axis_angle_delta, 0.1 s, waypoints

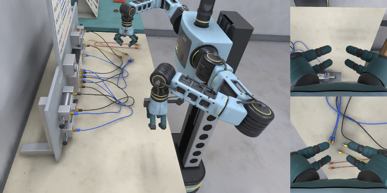R 350 -333 125, -1 0 -100, 98 -22 -1, 36, tips 19 -26 110, 19 26 110, -19 26 110, -19 -26 110. L 295 373 191, 0 0 -100, 1 100 0, 28, tips 19 22 109, 19 -22 109, -19 -22 109, -19 22 109. Base. Camera 475 963 842, -17 -74 -65, -99 13 11

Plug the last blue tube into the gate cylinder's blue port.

right position: -1.2 1.3 -7.0; rotation: 0.02 -0.02 -1.00 14.9; gripper: 3.6; thumb: 0.0 0.0 0.0; index: 0.0 0.2 0.0; middle: 0.0 0.1 0.1; ring: 0.0 0.0 0.0
left position: 0.1 0.0 0.0; rotation: -0.77 -0.64 -0.02 0.4; gripper: 2.8; thumb: 0.0 0.0 0.0; index: 0.0 0.0 0.0; middle: 0.0 0.0 0.0; ring: 0.0 0.0 0.0
base: 0.0 0.0 0.0
